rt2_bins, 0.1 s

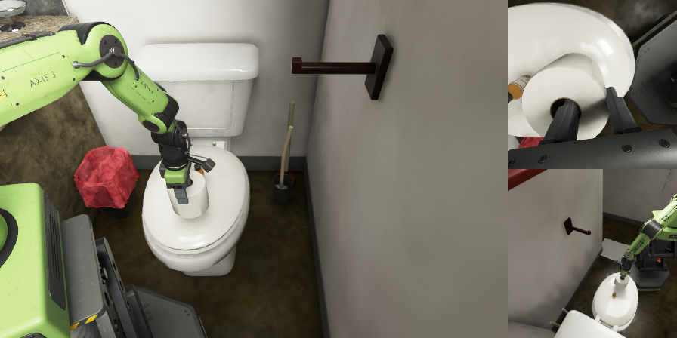R 276 -338 571, 0 0 -100, -88 47 0, 40. Camera -343 -255 1276, 63 -31 -72, -45 -89 -1

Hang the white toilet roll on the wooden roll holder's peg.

0 127 125 135 122 131 128 150
